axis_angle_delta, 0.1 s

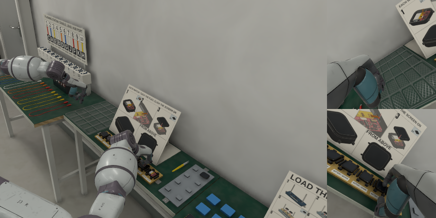R 765 -190 22, 1 -3 -100, 98 19 0, 21, tips 24 29 133, 25 86 133, 8 54 92. L 667 431 117, 0 0 -100, -98 -21 0, 0, tips 30 -54 100, 26 -60 154, 8 -54 93. Base. Camera 302 -979 868, 51 71 -49, 83 -55 8

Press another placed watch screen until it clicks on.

right position: -0.1 0.0 -1.7; rotation: -0.27 0.96 0.05 0.5; gripper: 2.2; thumb: 0.0 0.0 0.0; index: -0.1 0.1 0.2; middle: 0.0 0.0 0.0
left position: 0.1 0.0 0.0; rotation: -0.26 -0.45 -0.86 0.1; thumb: 0.0 0.0 0.0; index: 0.1 0.0 0.0; middle: 0.0 0.0 0.0
base: 0.0 0.0 0.0
